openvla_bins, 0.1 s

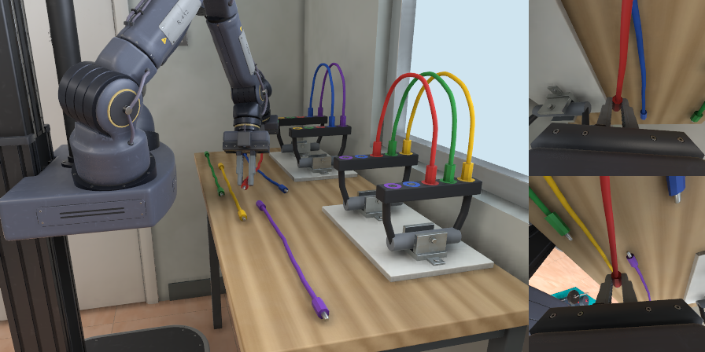R -46 12 1009, -2 99 -15, 99 0 -11, 15. L -3 -97 1413, 8 72 69, -100 3 9, 15. Base. Camera 376, -1 -96 -30

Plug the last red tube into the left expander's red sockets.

129 114 130 140 132 125 1 124 114 129 116 122 121 0 128 128 128
